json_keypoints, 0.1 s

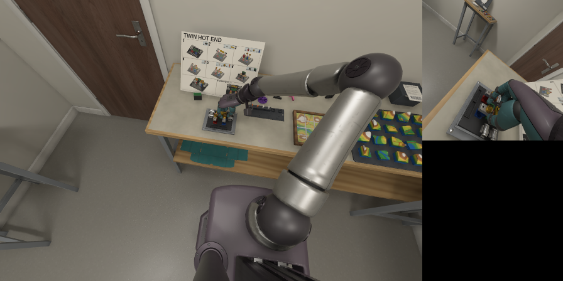R 521 168 86, 0 4 -100, 7 100 4, 8, tips 8 30 125, 23 62 126, 6 44 74, -10 41 66, -21 39 59. Base. Camera 7 163 791, 46 7 -88, 14 -99 0
{"arm": {"points": [520.3, 164.0, 205.4, 519.9, 154.2, 85.0, 521.8, 182.3, 86.0], "thumb": [7.8, 29.8, 124.5], "index": [22.9, 61.9, 125.9], "middle": [6.5, 44.0, 74.1], "ring": [-9.5, 40.9, 65.9], "little": [-21.1, 39.1, 59.4]}, "base": [0.0, 0.0, 0.000]}

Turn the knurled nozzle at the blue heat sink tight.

{"arm": {"points": [520.3, 164.0, 205.4, 520.1, 158.3, 85.1, 521.5, 178.3, 85.8], "thumb": [2.9, 36.7, 123.5], "index": [27.9, 54.9, 124.9], "middle": [6.5, 43.9, 73.3], "ring": [-9.5, 40.9, 66.1], "little": [-20.9, 39.1, 59.4]}, "base": [0.0, 0.1, 0.000]}
